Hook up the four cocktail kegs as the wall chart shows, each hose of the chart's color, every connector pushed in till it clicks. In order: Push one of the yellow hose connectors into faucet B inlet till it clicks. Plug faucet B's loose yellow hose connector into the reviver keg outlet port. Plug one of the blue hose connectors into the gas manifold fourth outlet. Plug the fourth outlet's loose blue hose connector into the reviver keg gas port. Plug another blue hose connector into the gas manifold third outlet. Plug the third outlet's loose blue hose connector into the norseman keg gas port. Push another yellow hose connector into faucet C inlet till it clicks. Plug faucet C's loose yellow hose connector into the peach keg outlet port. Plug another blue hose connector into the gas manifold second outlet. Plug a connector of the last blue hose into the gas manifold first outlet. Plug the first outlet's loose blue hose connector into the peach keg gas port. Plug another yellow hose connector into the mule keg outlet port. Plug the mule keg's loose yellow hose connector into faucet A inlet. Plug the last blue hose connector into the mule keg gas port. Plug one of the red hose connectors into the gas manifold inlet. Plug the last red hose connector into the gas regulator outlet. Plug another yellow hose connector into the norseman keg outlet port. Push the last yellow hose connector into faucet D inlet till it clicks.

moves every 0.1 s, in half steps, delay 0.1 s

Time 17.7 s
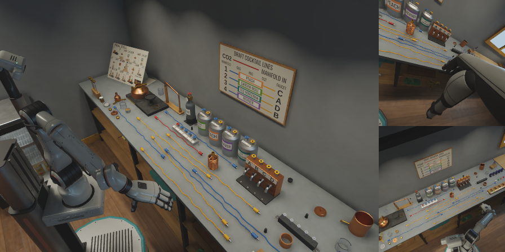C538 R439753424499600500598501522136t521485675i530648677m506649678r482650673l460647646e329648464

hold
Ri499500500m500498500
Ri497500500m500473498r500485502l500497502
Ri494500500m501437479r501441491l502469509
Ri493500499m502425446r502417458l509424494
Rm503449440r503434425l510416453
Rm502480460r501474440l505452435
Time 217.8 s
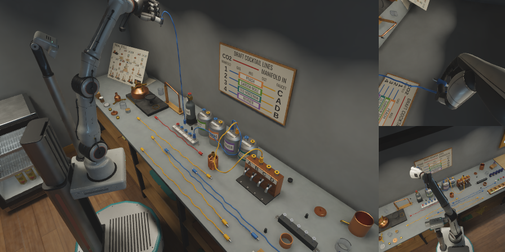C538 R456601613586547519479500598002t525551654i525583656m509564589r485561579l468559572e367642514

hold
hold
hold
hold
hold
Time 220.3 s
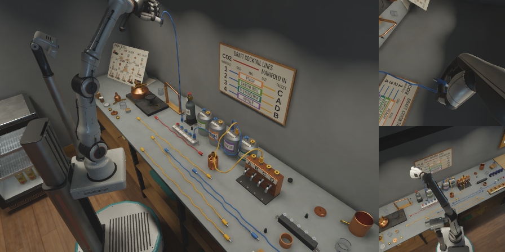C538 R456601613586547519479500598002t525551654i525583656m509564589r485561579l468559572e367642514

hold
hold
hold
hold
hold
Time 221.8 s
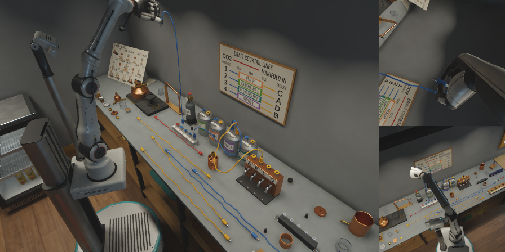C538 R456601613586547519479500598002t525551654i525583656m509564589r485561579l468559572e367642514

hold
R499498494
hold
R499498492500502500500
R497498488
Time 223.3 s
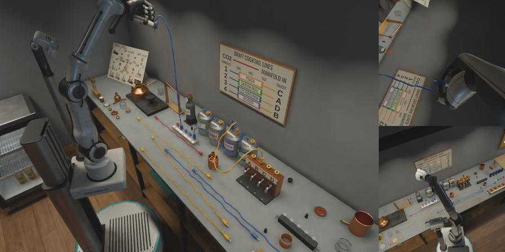C538 R450601591585552509490500599002t525551654i525583656m509564589r485561579l468559572e354640498

R485502403499518508500
R489502401499518508500
R492504394499520508500
R496504394499520508500
R504506389499522510500
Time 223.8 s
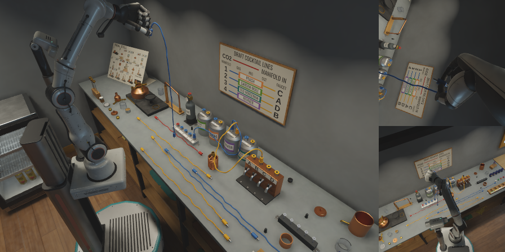C538 R446603563582557496505499600002t525551654i525583656m509564589r485561579l468559572e342641489

R512506388499524510500
R520510393499526508500
R526510394499526508500
R533510398499526508500
R541510401499526506500
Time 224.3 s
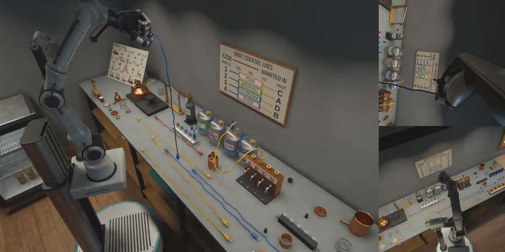C538 R450605533575563481526499597002t525551654i525583656m509564589r485561579l468559572e336642494

R548512404499526506500
R550514410499526506500
R555514413498526504500
R555512419498524502500
R554512426500522502500
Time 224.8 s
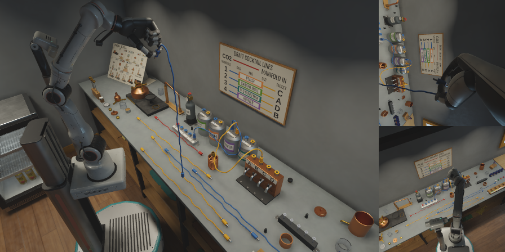C538 R462609508565568466547500588002t525551654i525583656m509564589r485561579l468559572e342641499

R556512427500522500500
R553512434498522500500
R548510440498520500500
R544510445498518498500
R539510449498514498500
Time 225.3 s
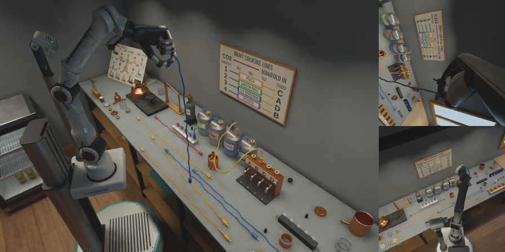C538 R476613490556569455563500578002t525551654i525583656m509564589r485561579l468559572e352640499

R533508454498514498500
R530508460498512498500
R524506467498510498500
R521504471500508500500
R516502478500506498500
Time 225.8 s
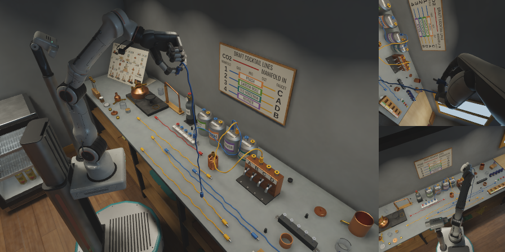C538 R484615478551569448571500570002t525551654i525583656m509564589r485561579l468559572e358640498

R514504482498506498500
R509502487
R507500489500504500500
R503500492
R502500496
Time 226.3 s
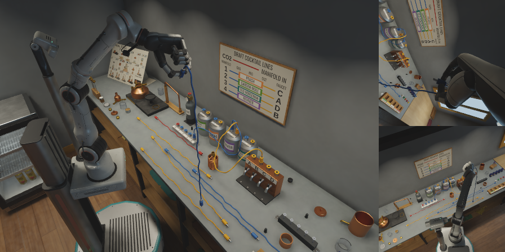C538 R487616474549569446574500567002t525551654i525583656m509564589r485561579l468559572e360640498

hold
hold
hold
hold
hold
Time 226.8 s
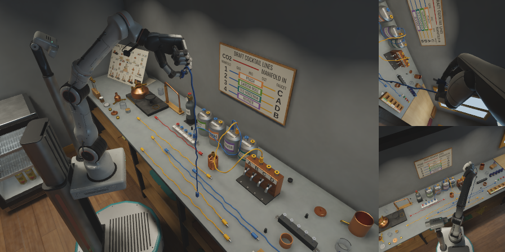C538 R487616474549568446574500567002t525551654i525583656m509564589r485561579l468559572e360640498

R498500500
hold
hold
hold
hold
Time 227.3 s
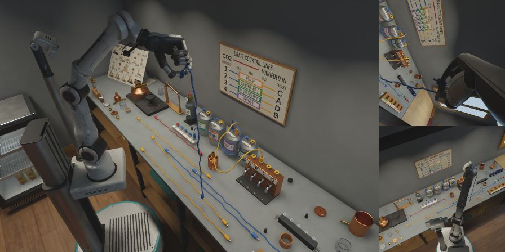C538 R487616474549568446574500567002t525551654i525583656m509564589r485561579l468559572e360640498

hold
hold
hold
hold
hold
